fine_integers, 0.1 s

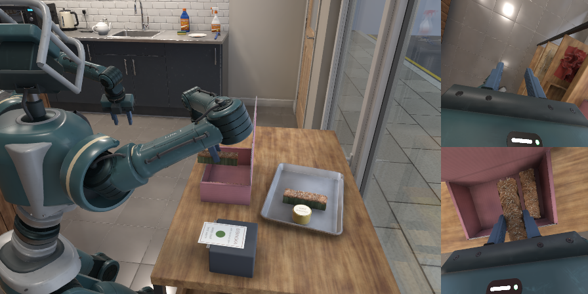R 441 -250 125, 18 -29 -94, -87 -48 -2, 34. L 399 179 149, 26 23 -94, 63 -77 -1, 44. Base. Camera -291 -811 662, 70 53 -48, 60 -80 0
44080,-24986,12540,25355,-15006,4572,3372,39851,17940,14917,-27989,-9966,-4916,4377,0,0,0

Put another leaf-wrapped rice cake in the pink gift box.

44838,-26334,12088,25325,-14989,4630,3208,39842,17945,14915,-28006,-9959,-4923,4377,2,12,-2
